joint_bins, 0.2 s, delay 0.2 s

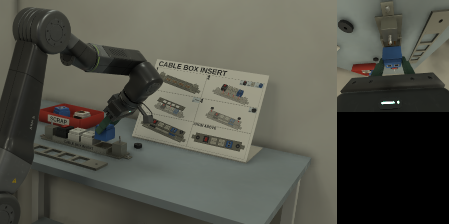R joints -32 28 70 38 88 78, 426 325 929, -40 48 -78, -77 -64 0, 47. Torso joints 263. Base. Camera 30 -1039 1352, 40 89 -24, 92 -39 8

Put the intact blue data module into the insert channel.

128 128 128 128 128 128 85 128 128 128 128
